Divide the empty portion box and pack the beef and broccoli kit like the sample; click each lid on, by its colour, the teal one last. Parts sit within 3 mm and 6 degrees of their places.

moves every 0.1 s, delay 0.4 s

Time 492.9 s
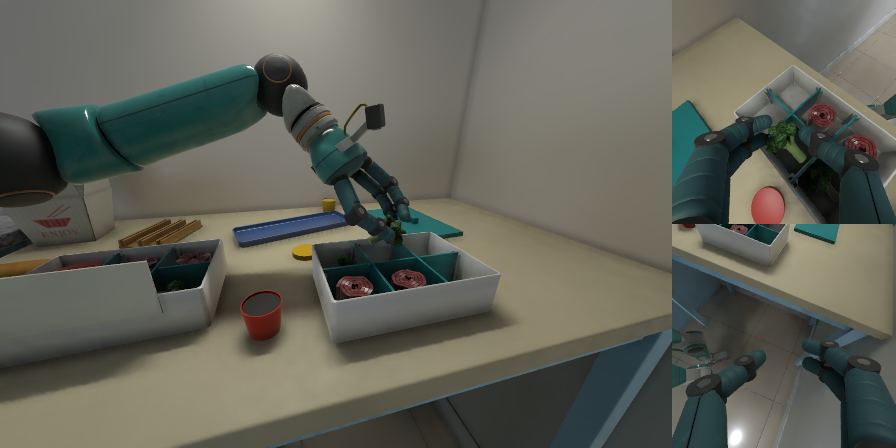C521 R587522260472577558579485559039t500471646i512527646m488528647e612473153 L515527329563574477451515414030t500525645i512479646m488475647e412504315 E532520

Lt500498500
Lt500499500m500501500
L500500500t500501500i500499500m500499500
Lt500502500i500497500m500498500
Lt500502500m500498500
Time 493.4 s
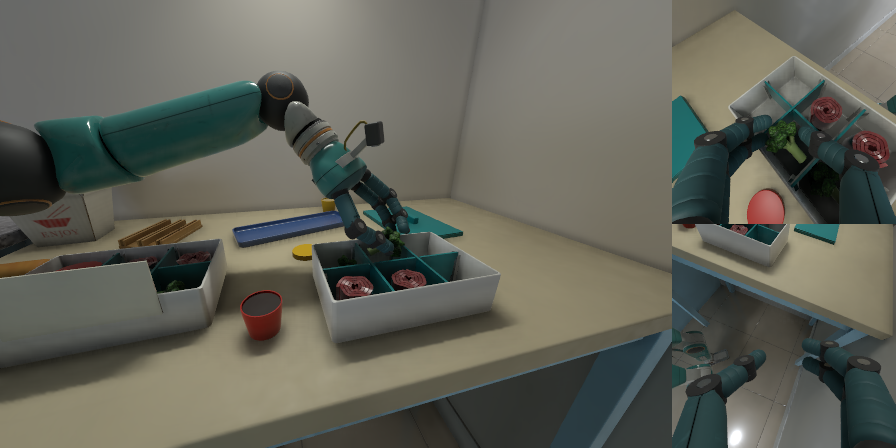C521 R587522260472577558579485559039t500471646i512527646m488528647e612473153 L515530329563574477451515414030t500525645i512479646m488475647e412505314 E532520

Li500496500
hold
Lm500500499
Li500498500
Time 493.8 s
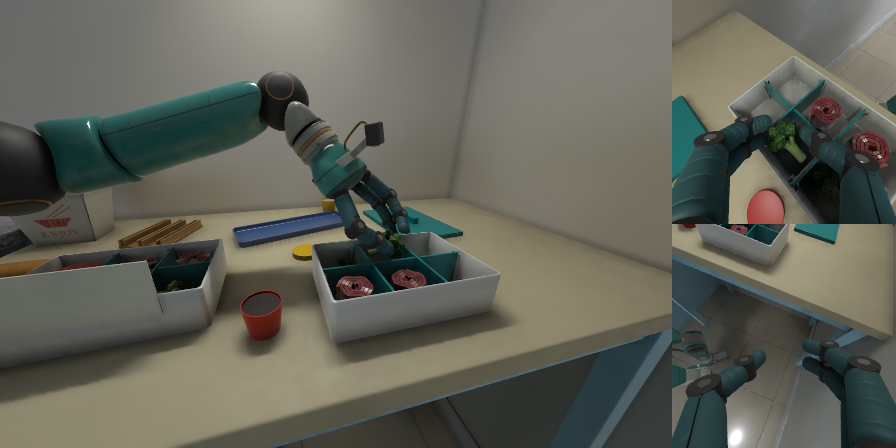C521 R587522260472577558579485559039t500471646i512527646m488528647e612473152 L515530329563574477451515414033t500526645i512477646m488474647e412505314 E532520

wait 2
L500499500
L500497500t500501500
L500496500
L500497500t500505500i500496500m500495500
L499498501500498501500t500513500i500487500m500487500
